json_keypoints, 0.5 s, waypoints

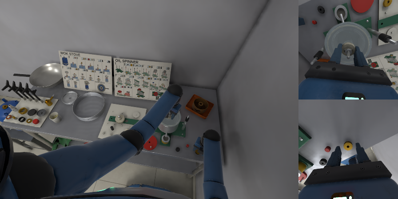R 423 -242 34, 0 0 -100, -39 -92 0, 46. L 562 -31 175, 0 0 -100, 46 89 0, 38. Base. Camera 102 13 951, 58 10 -81, 17 -98 0
{"right": {"points": [423.2, -242.2, 153.7, 435.8, -211.6, 33.7, 410.2, -272.9, 33.8]}, "left": {"points": [562.0, -31.6, 294.8, 575.5, -5.5, 174.8, 548.9, -57.3, 174.7]}, "base": [0.0, 0.0, 0.000]}

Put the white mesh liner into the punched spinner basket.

{"right": {"points": [423.2, -242.2, 153.8, 435.7, -211.6, 33.7, 410.1, -272.9, 33.8]}, "left": {"points": [561.5, -32.1, 285.8, 578.9, 2.0, 165.8, 544.0, -65.7, 165.7]}, "base": [0.1, 0.0, 0.000]}
